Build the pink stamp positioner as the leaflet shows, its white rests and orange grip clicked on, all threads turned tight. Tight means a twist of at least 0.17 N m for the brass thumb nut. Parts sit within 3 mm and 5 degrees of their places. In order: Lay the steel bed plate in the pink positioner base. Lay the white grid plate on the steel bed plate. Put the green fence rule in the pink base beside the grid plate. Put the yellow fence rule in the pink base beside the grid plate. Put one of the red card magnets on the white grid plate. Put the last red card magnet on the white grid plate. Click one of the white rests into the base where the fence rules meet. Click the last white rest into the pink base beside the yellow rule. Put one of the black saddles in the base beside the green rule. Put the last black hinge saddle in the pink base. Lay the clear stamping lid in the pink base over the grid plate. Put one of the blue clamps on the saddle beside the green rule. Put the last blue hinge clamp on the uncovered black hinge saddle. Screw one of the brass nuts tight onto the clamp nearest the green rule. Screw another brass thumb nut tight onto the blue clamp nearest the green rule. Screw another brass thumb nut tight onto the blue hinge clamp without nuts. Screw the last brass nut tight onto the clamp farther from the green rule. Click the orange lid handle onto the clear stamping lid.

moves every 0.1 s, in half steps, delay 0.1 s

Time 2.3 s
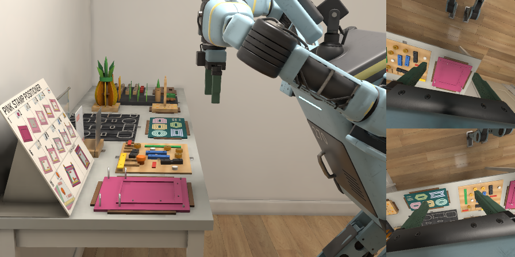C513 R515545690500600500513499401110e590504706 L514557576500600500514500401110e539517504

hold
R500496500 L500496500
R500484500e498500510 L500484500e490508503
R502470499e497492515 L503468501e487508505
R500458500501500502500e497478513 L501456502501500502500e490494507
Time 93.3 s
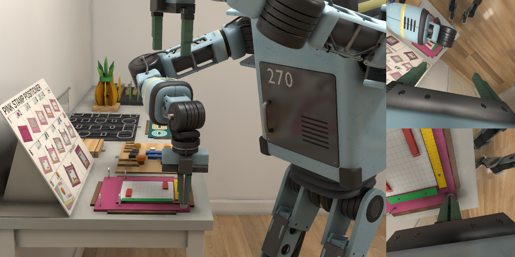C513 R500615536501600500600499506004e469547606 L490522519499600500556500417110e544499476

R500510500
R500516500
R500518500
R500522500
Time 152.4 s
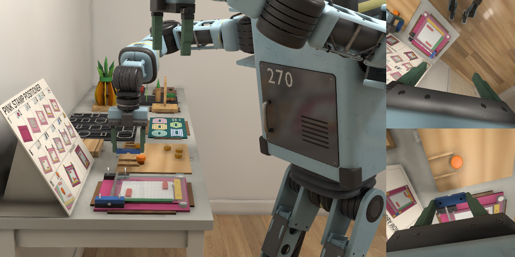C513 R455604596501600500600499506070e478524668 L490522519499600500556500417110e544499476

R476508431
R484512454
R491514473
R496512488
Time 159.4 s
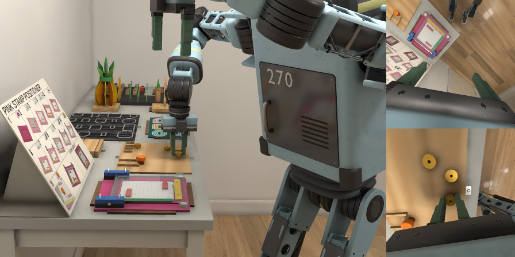C513 R491616636500600501597500524024e507514695 L489522519500600500556500417110e544499476

R485468463500474500500
R476470443499460498500
R467476422499446498500
R460482408500436500500
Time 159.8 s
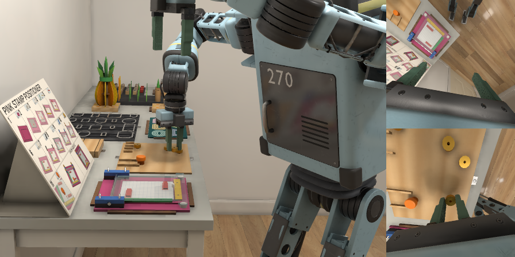C513 R487610627501600500589499546024e504516693 L490522519499600500556500417110e544499476

R457486403500432500500
R457488403500432500500
R459490402498434501500e426524421
R459490402498432501500
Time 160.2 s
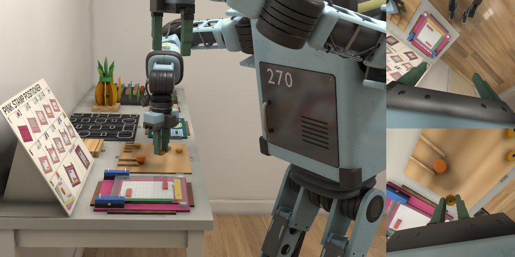C513 R478607605501600500554499584024e487524679 L489522519500600500556500417110e544499476

R457490403500432500500
R457492403499432498500
R456492401497432499500
R459494402498432501500
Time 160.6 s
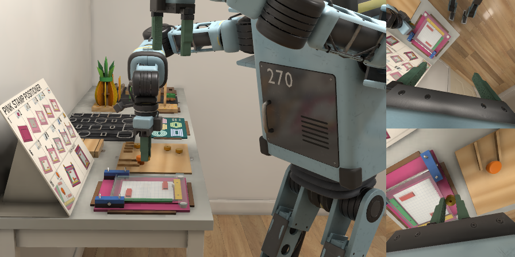C513 R469605584502600500506500600024e473527660 L489522519500600500556500417110e544499476

R459494402500432500500
R457494403500432500500e471498403
R457494403498430501500
R459496402498432501500
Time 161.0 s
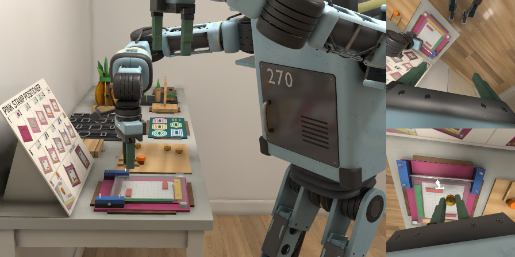C513 R460603562502600500456500590024e465529639 L489522519500600500556500417110e544499476

R460498404498440501500
R459500406498448501500
R466506419498460501500
R473512433498474501500
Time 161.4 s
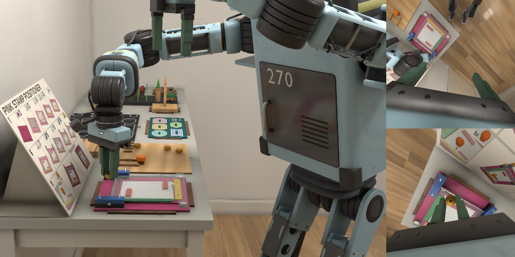C513 R452603541502600500422502563024e463530618 L489522519500600500556500417110e544499476

R482514455500488500500
R488514477501496502500
R494512492
R499508498
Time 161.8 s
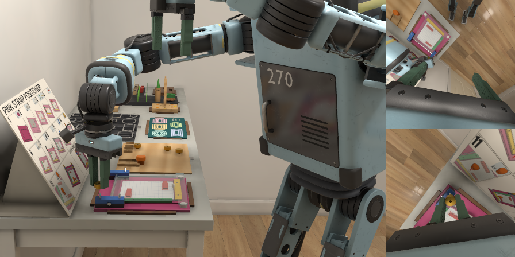C513 R448606533502600500417501556024e465532606 L489522519500600500556500417110e544499476

hold
hold
hold
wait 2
R500504500499492498500
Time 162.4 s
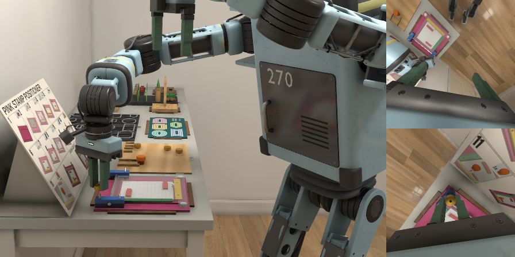C513 R448607533501600500417501556024e465533605 L489522519500600500556500417110e544499476

R500506500497484499500e500496500
R502510499498478501500
R502512499498478501500
R503518501500486500500
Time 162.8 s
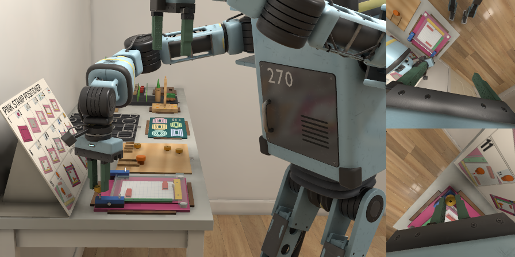C513 R449608532501600499411502545024e465532605 L490522519499600500556500417110e545499476

R500516500500494500500
R500512500
R500510500500508500500
R500506500500550500500
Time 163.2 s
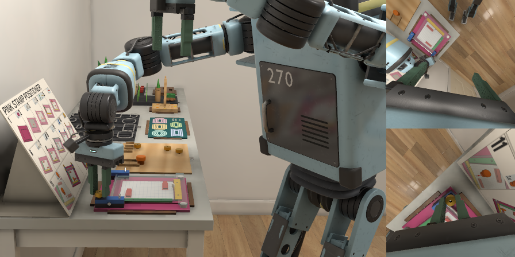C513 R449611532502600499409502541024e466534605 L490522519500600500556500417110e545499476

R501506502500594500500
R501506502500614500500e499504503
R501506502502618499500
R501506502502620499500
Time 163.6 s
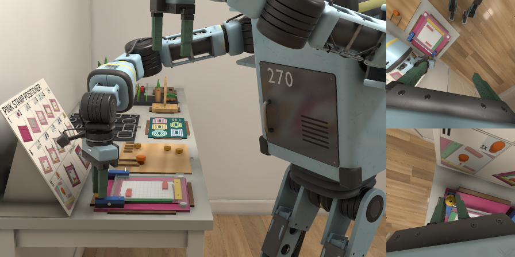C513 R449611532501600499455502589024e466535605 L490522519500600500556500417110e545499476

R501506502500620500500e501508502
R501506502499620498500
R501506502499620498500
R504506503502620499500e501506502
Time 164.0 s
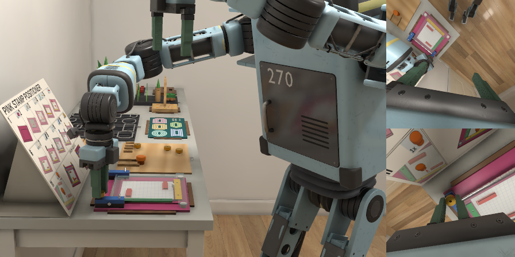C513 R449611532501600498541501591023e466536606 L490522519500600500556500417110e544499476

R504506503502620499500
R504506503501620497500
R503506501501618497500e503508501
R503506501501618497500
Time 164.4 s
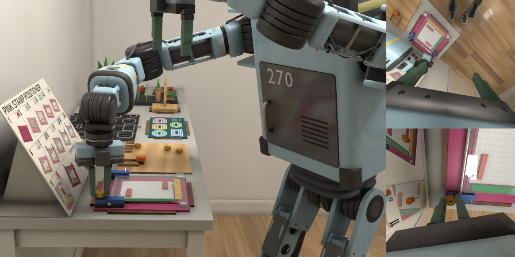C513 R449612532501600498597499525023e466538606 L489522519500600500556500417110e544499476

R503506501501618497500
R504506500501620497500e503510501
R504506500501620497500
R504504500499620498500
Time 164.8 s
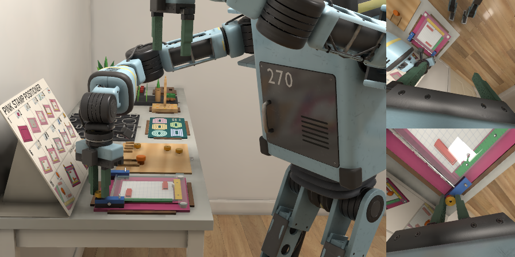C513 R449612532501600499581498442023e466539606 L489522519500600500556500417110e544499476

R504504500499620498500e504510500
R504504500501620497500
R504504500501620497500
R504504498499620498500e503512501
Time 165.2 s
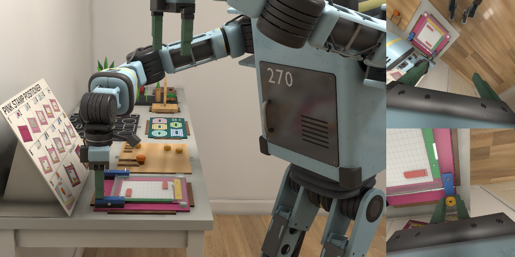C513 R449612532501600499506499400023e467541606 L489522519499600500556500417110e545499476

R502504499500618500500
R502504499500620500504
R502504499500620500500e503510501
R500504500500618500500
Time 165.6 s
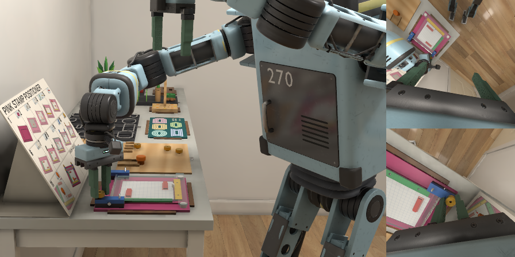C513 R449612532501600499426500433022e468544606 L490522519500600500556500417110e545499476

R500504500499612498500
R501504502499572498500
R503504501500526500500
hold
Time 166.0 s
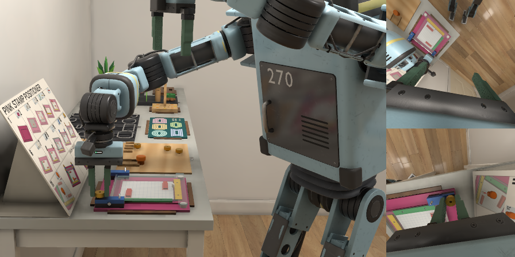C513 R449612532501600499401501490022e469546607 L490522519499600500556500417110e544499476

hold
R503504501502502499510
R503504501502502499508
R501504502500500500500
hold
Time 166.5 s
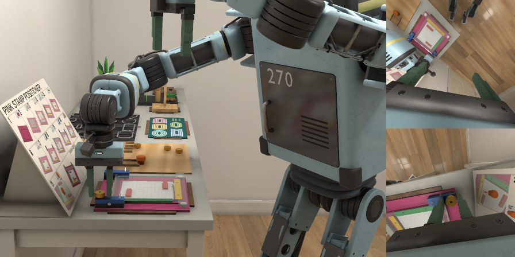C513 R449612532501600499400501491031e469546606 L490522519500600500556500417110e544499476

R500500500500492500500
R502500499500452500500e496490497
R500500500500410500500
R500500500500392500500
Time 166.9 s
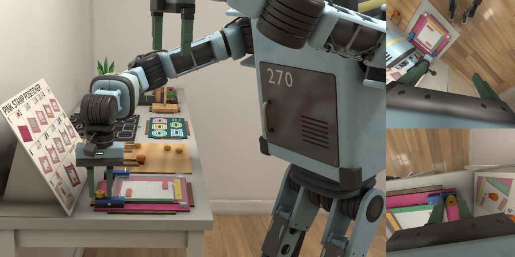C513 R449612532501600499403501475030e469545607 L490522519499600500556500417110e544499476

R501502502500388500500
R500500500500386500500e495486498
R500498500500386500500
R500500500500386500500
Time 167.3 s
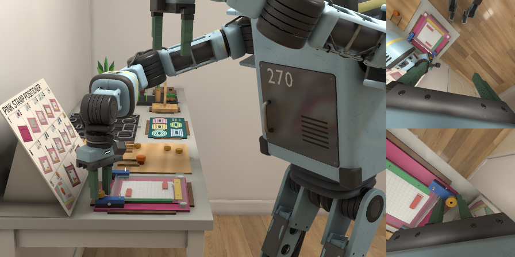C513 R449612532501600499453500412030e468543606 L489522519500600500556500417110e544499476

R500500500500384500500
R498500501500386500500e497486499
R500500500500388500500
R500500500500388500500
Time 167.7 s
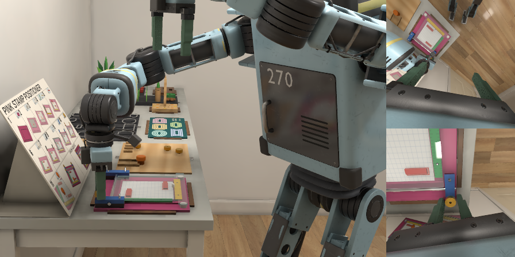C513 R449612532501600499536499407030e467541606 L490522519499600500556500417110e544499476

R500502500500386500500
R498500501500386500500e496488500
R500500500500386500500
R500500500500386500500
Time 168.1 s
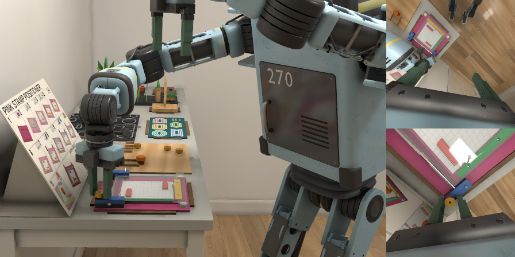C513 R449612532501600499594498466030e467539606 L489522519500600500556500417110e544499476

R500500500498388501500
R500500500498386501500e497488499
R500500500500384500500
R500498500500386500500
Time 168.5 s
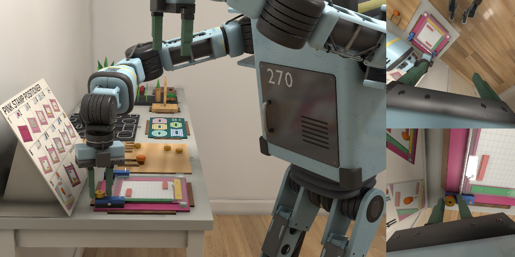C513 R449612533501600499587499549030e466538606 L490522519500600500556500417110e544499476

R501502502500388500500
R500502500500386500500e499492498
R500500500500394500494
R500498500498434501500
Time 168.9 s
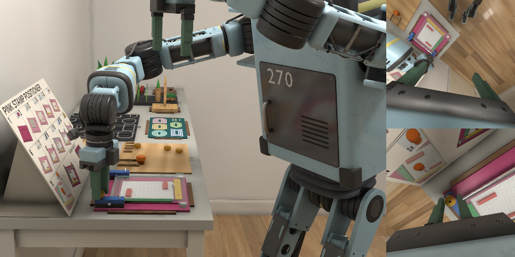C513 R449612533502600499520501598030e466536605 L489522519500600500556500417110e544499476

R500500500498476501494
R500502500500496500494
hold
R500500500500502500494
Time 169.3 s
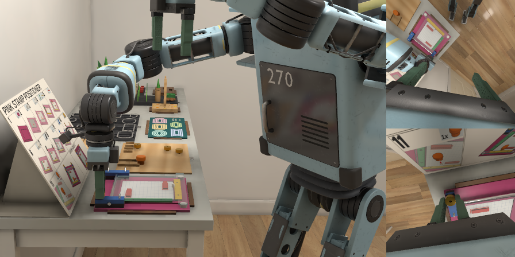C513 R449612532502600499490502599023e466536605 L490522519500600500556500417110e544499476

R500500500500510500500
R500502500500548500500
R500502500502590499500e502502499
R500500500502610499500
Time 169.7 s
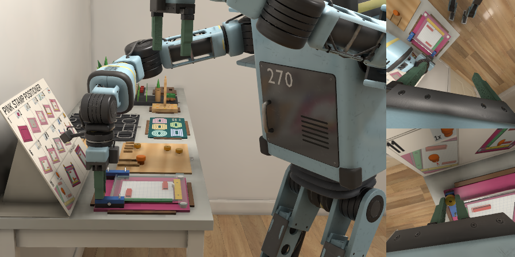C513 R449612532501600498505501600022e466536606 L490522519500600500556500417110e544499476

R501500502502614499500
R501500502502614499500e501504502
R501500502502612499500
R501500502501614497500
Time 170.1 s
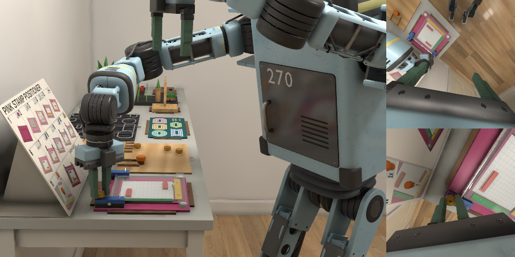C513 R449612532501600499578500562022e466537606 L489522519500600500556500417110e544499476

R501500502501616497500e503506501
R502500504501614497500
R504500503501612497500
R504500503501614497500e503506501
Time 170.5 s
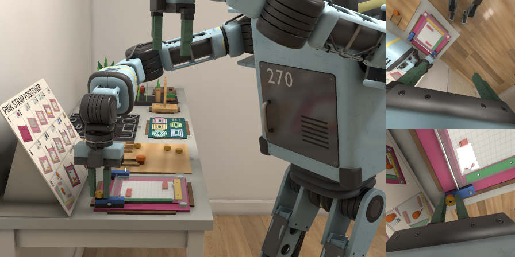C513 R449612532501600499598499482022e466539606 L489522519499600500556500417110e544499476

R504500503501614497500
R504500503501614497500
R505500502499614498500e501508502
R505500502499612498500
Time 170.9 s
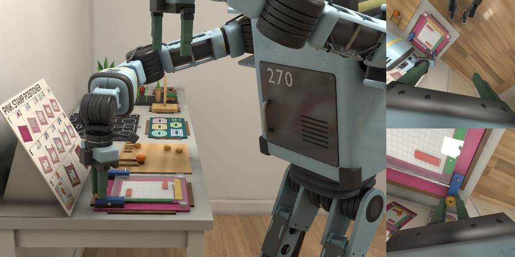C513 R448612532501600499550499414022e467541606 L489522519500600500556500417110e545499476

R505500502499612498500
R504500500499614498500e503510501
R504500500499614498500
R506500499499614498500
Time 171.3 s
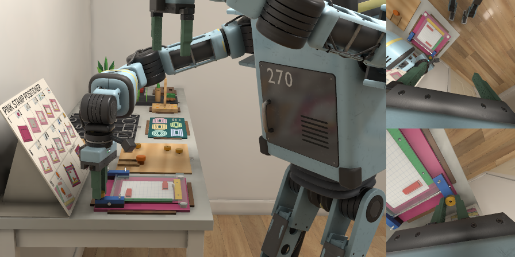C513 R448612533500600499469499405022e468542606 L489522519500600500556500417110e544499476

R506500499499614498500e504510503
R505500497499614498500
R505500497499606498500
R504500498497566499500
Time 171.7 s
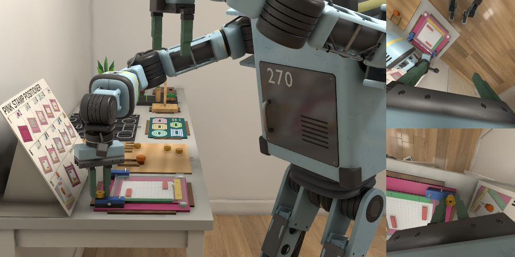C513 R448612533501600500407501462022e468545606 L489522519500600500556500417110e545499476

hold
hold
R504500498499500498500
hold
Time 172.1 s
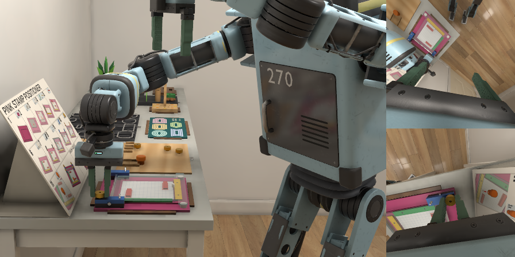C513 R448612533501600499400501491022e469546607 L489522519500600500556500417110e545499476

R504500498499498498510
R504500498499498498508
hold
hold
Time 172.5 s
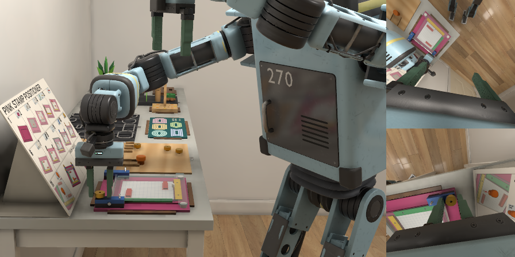C513 R449612533501600499400501491031e469546607 L489522519500600500556500417110e545499476

R499500498500492500500
R500500500500452500500e495488498
R500500500500410500500
R500500500500390500500
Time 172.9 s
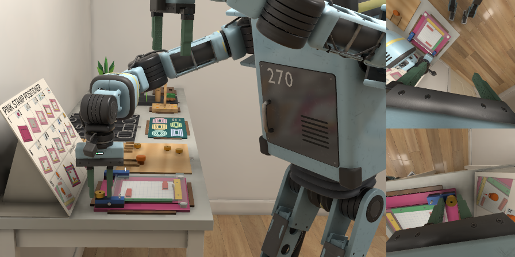C513 R449612532502600499403501476030e469545607 L489522519500600500556500417110e544499476

R500500500500386500500
R500498500498386501500e496486500
R498500501498386501500
R498500501500388500500
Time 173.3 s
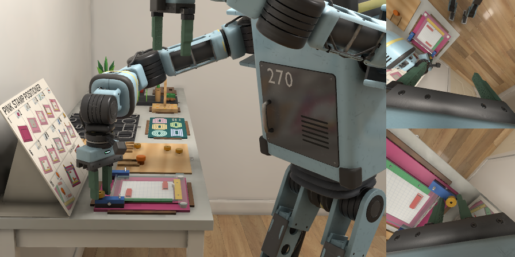C513 R449612532501600499453500412030e468543607 L490522519500600500556500417110e544499476

R501502502500386500500
R499498498500386500500e495486498
R500500500500386500500
R500500500500386500500
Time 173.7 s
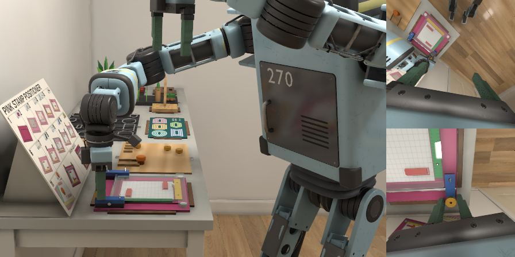C513 R449612532501600499536498407030e467541606 L489522519500600500556500417110e544499476

R498500501500386500500
R500500500498386501500e496488497
R500500500498386501500
R500498500501386502500
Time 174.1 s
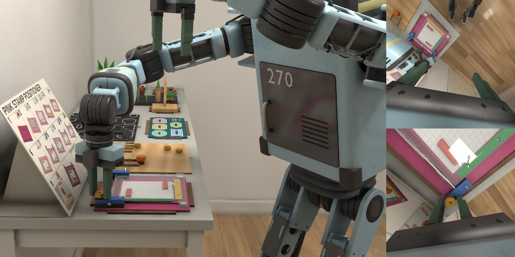C513 R449612532502600499594498466030e467539606 L490522519500600500556500417110e544499476

R500500500501386502500
R500500500500386500500e499490498
R500500500500386500500
R500500500500386500500
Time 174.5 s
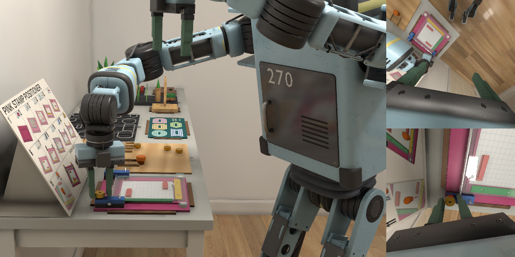C513 R449612533501600499587499549030e466538606 L490522519500600500556500417110e544499476

R501502502500386500500
R500500500500386500500e497490499
R500500500498394501494
R500500500498434501500
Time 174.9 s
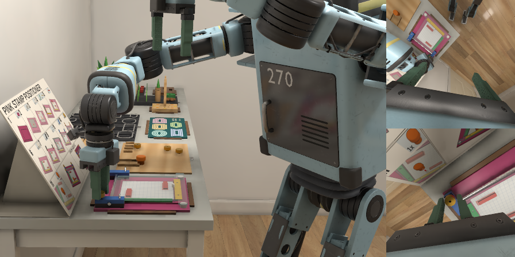C513 R449612533502600499520500598030e466536605 L489522519500600500556500417110e544499476

R500500500500476500494
R500500500500496500494
hold
R500500500500500500494
